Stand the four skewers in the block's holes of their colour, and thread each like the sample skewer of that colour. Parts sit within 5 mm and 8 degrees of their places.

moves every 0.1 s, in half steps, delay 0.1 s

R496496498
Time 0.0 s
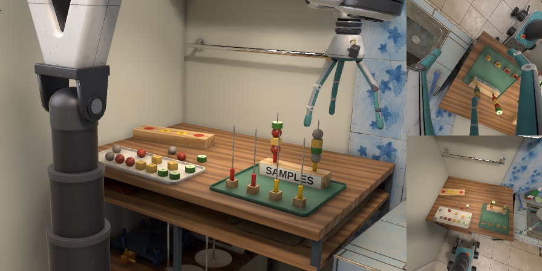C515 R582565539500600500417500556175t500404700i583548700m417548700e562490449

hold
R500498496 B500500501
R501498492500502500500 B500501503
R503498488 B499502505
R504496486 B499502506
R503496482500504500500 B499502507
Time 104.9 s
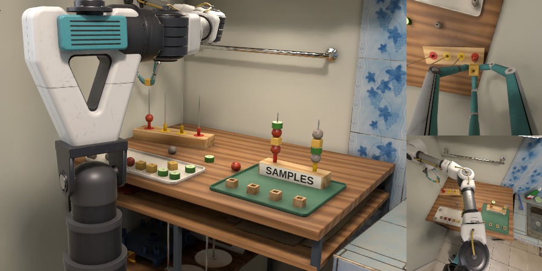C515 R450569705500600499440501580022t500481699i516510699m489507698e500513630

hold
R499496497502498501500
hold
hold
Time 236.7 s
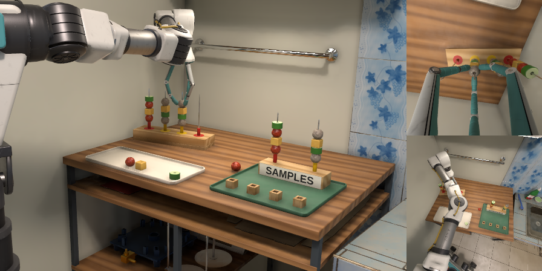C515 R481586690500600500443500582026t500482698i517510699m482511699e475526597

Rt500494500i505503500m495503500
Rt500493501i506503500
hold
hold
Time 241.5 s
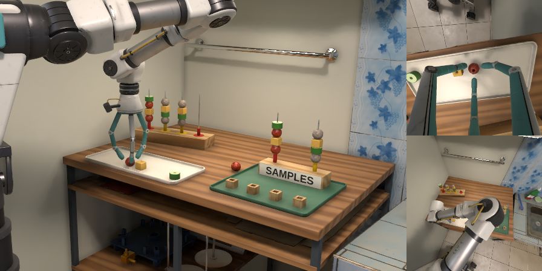C515 R443618618500600500474500597041t500473699i523513699m477514699e502499565

hold
R499500497
Rt500502500i498499500m502499500
Rt500505500i497498500m504498500
Ri497498500
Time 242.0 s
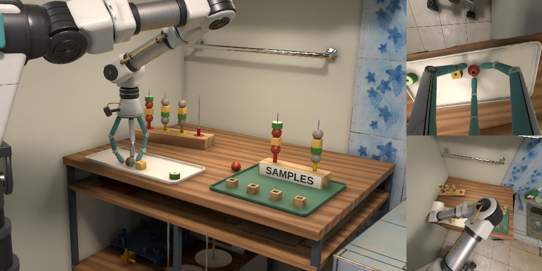C515 R443620618500600500474500597039t500474699i522513699m477513699e502499565

Rt500505500i497498500m504498500
Rt500504500i497498500m504498500
Ri497498500
Rt500502500m502498500
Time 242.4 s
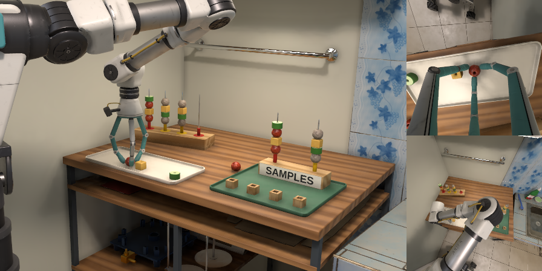C515 R443620618500600500474500597028t500480699i519511699m483510699e502499565

Rt500506498i492496498m507496498
Rt500510497i488493496m512493496
Rt500510496i487492495m513493495
Rt500509497
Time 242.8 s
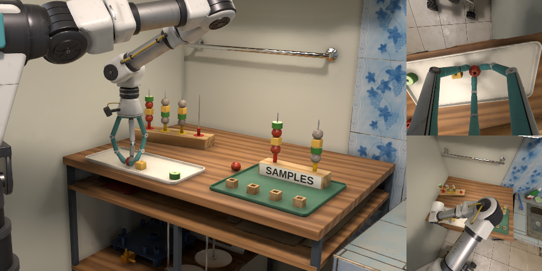C515 R443620618500600500474500597024t500482699i517510699m484509699e502499565

hold
hold
R502476501
R506452507
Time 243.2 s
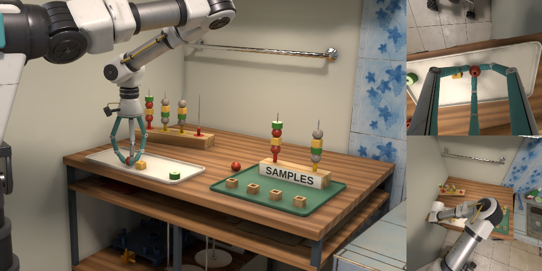C515 R443619618500600500474500597024t500483698i517510699m485509699e502499565

R520420524
R536402539500498500500e511478468
R550394558500494500500
R558398570500490500500
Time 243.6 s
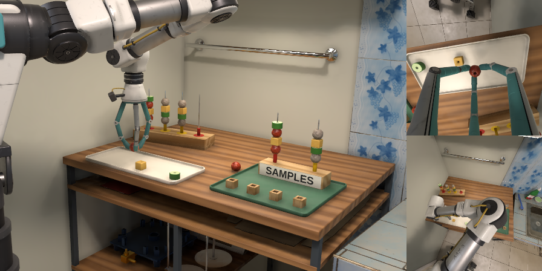C515 R448607623500600500473500596024t500483698i517510699m485509698e503495561

R563408578500486500500
R567414582500484500500
R570420586500482500500
R574426587500482500500
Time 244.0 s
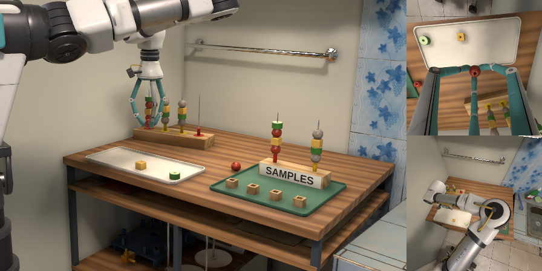C515 R459591637500600500465500594024t500483698i517510699m485509698e504494559

R575432590501480498500
R578436593501480498500t500508498m512495496
R577440595501480498500
R579444596501482498500
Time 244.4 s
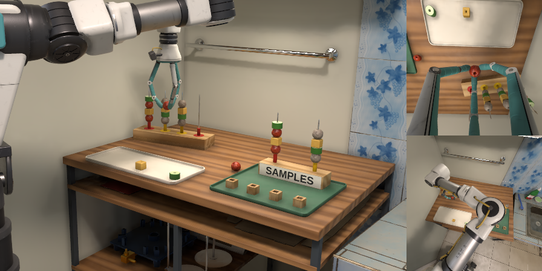C515 R472580653499600500455500589024t500483698i517510699m485509698e503498564

R581450597501484498500
R583454597501484498500
R581462597501488498500
R576474588501490498500e393594616
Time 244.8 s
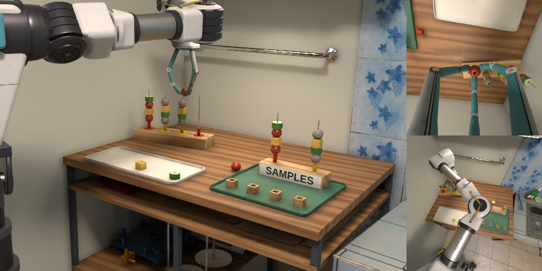C515 R489570672499600500445499583024t500483698i517510699m485509698e494514581

R555486564e397560602
R535490541e417524574
R518490520502498494500
hold
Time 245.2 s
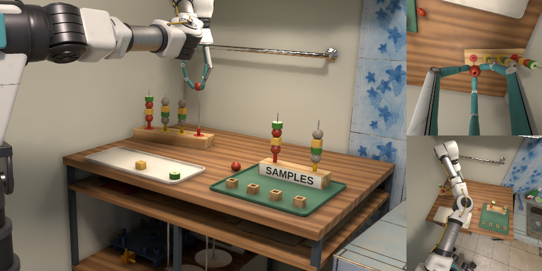C515 R497569682498600499443499582024t500483698i517510699m485509698e480522594

R502496501
R502498496502500496500
R500498496
hold
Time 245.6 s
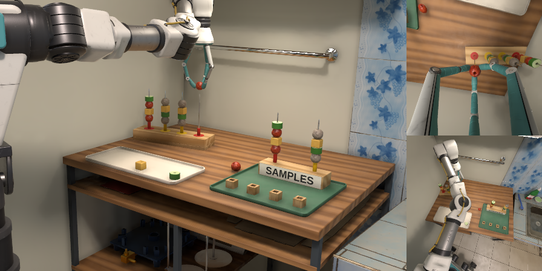C515 R497569683500600500442500582024t500483698i517510699m485509698e479522595

hold
hold
hold
Rt500507498i486493495
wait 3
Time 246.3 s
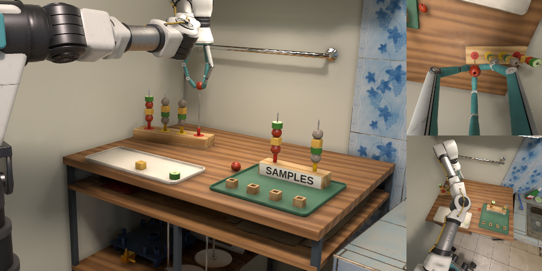C515 R498569683500600500442500582024t500483698i517510699m485509699e479522595

hold
R498498490
R496498488
hold
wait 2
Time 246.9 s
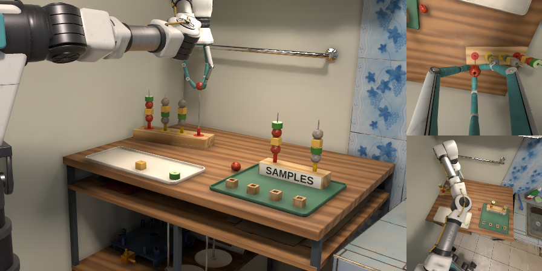C515 R497569682501600500442500582024t500483698i517510699m485509699e480522594

hold
R499502493
R499508493
R499516493
R499520493
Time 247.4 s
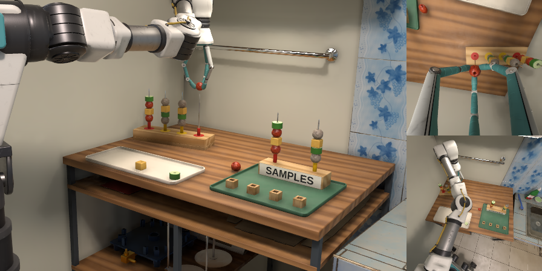C515 R497570682500600500442500582024t500483698i517510699m485509699e481522593

R499522493
R499528493
R498546495
R498568495
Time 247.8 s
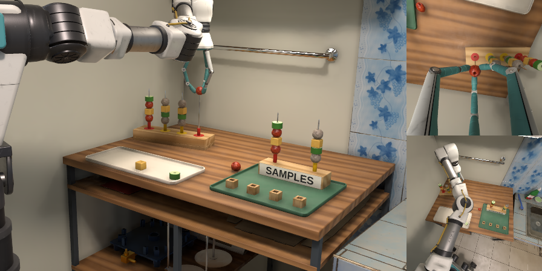C515 R497574682501600500442500582024t500483698i517510699m485509699e482523592

R499590493
R499600493
R499602493
R498596495
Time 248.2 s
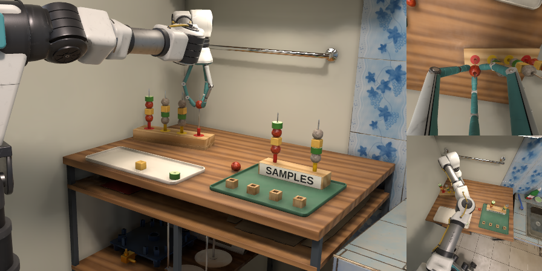C515 R497588682501600500442501582024t500483698i517510699m485509699e484525590

R498576495
R498552495t500505499i490494496m509496497
R500524494t500502500i497498499m503499499
R500508494t500499500i501500500m499500500
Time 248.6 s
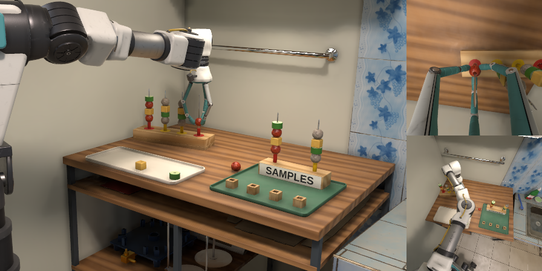C515 R497603682500600500442500582024t500482698i517510699m485509699e484529589

Ri501501500m499501500
Rt500498500i501501500m498501500
Rt500498500i501501500m498501500
Rt500494500i504503500m495503500
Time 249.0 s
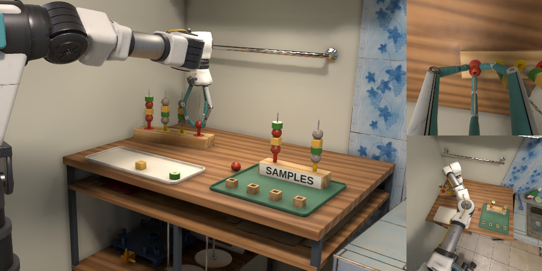C515 R497604682500600500442500582029t500480699i519511699m483510699e484530589

Rt500494500m495503500
hold
Rt500498501m498501501
R499496493t500499501i501500501
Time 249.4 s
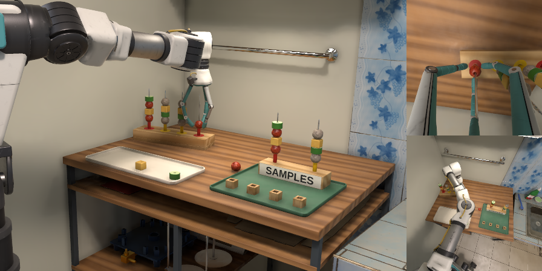C515 R497604682500600500442500582041t500474699i523514699m477514699e484530589

hold
Rt500499500m499500500
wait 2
R498476495
R498452495
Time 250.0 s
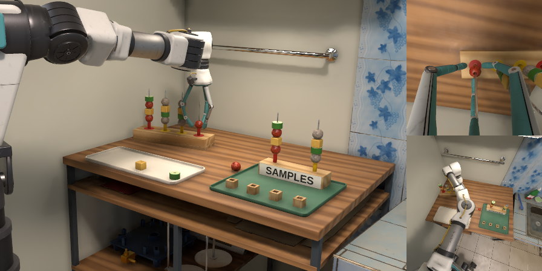C515 R497604682500600500442500582042t500472700i524514700m476514700e484529589

R498414495
R499390493t500501500i498499500m501499500
R499374493i499499500
R498374490
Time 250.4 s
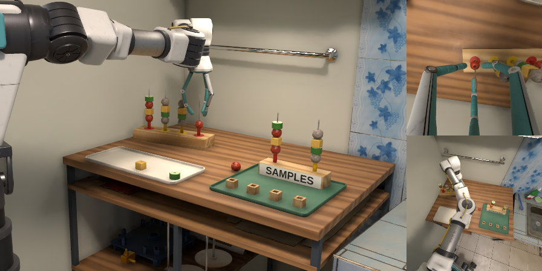C515 R497587682500600500442500582040t500473700i523513700m477513700e484526590

R492392484
R484416470e509478495
R470444446e548462457
R457468421500502500500e577436424
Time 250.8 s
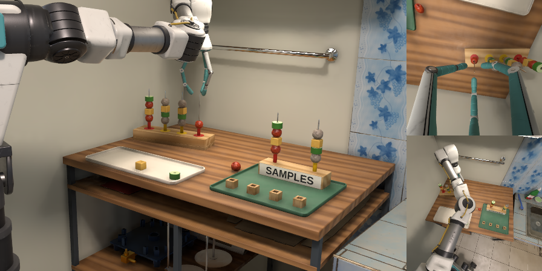C515 R496573680500600500442500582040t500473700i523513700m477513700e484523590

R444494401e584408403
R433514390499506502500
R429530386498508504500
R430540386498510504500
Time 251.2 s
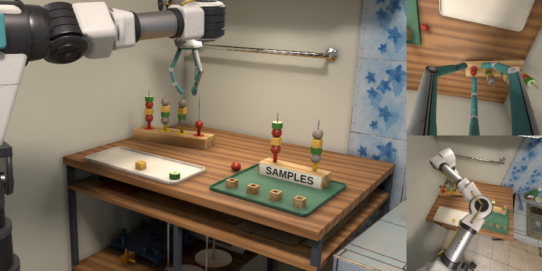C515 R485573663502600501444500583040t500473700i523513700m477513700e500503570

R432548387498510504500
R435554391498512504500
R436558393498512504500
R437560396498512504500
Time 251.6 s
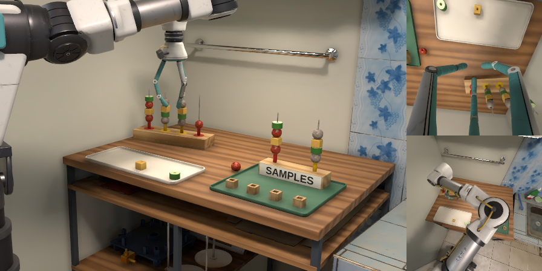C515 R473582644501600501450500587040t500473700i523513700m477513700e504492558

R437562396498512504500
R438562398499510502500
R439566401499510502500
R441568404499508502500e504492486
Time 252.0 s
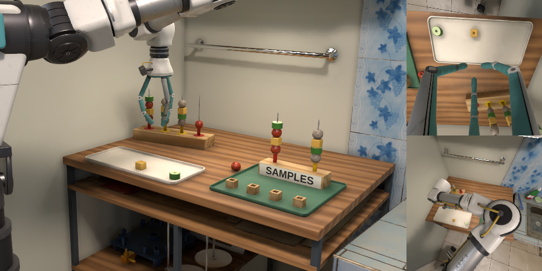C515 R463593627501600500456500590040t500473700i523513700m477513700e505486552

R445570408499508502500
R450568416499506502500
R462554436
R472538458
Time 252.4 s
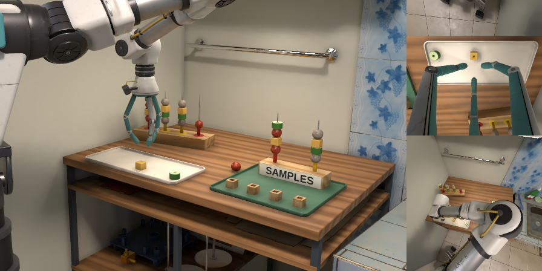C515 R454605613500600500459500591040t500473700i523513700m477513700e505486552

R485520479
R494510489
R498502495
hold
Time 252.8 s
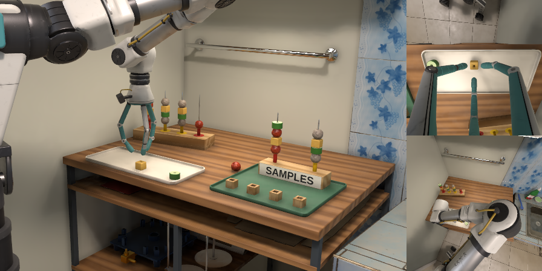C515 R452608611500600500459500591040t500473700i523513700m477513700e505486553

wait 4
R500496500
R499496502
hold
hold
